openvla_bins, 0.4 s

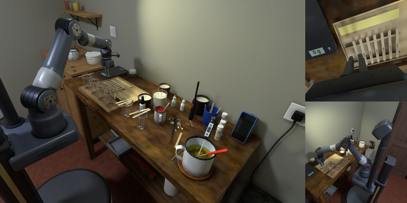R -332 -202 1291, -5 84 54, 70 41 -59, 16. Base. Camera 618, 4 -84 -54

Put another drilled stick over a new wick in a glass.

150 136 154 128 130 129 37 128 128 128
